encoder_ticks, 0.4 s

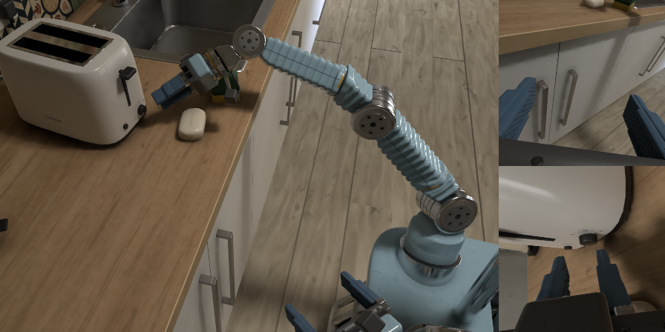R joints -23 41 -26 35 37 55 19, 748 -78 974, 72 55 -41, 0 -60 -80, 32. L joints 1 -33 -16 111 40 67 105, 344 285 952, 67 -67 -31, -70 -71 3, 94. Torso joints 241. Camera 371 630 1597, 17 -66 -73, -97 -25 1
1785,2510,1752,2448,2467,2673,2259,32,2061,1672,1863,3314,2501,2811,3240,94,241

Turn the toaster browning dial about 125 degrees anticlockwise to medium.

1863,2574,1832,2386,2562,2687,2237,32,2061,1672,1863,3314,2501,2811,3240,94,241
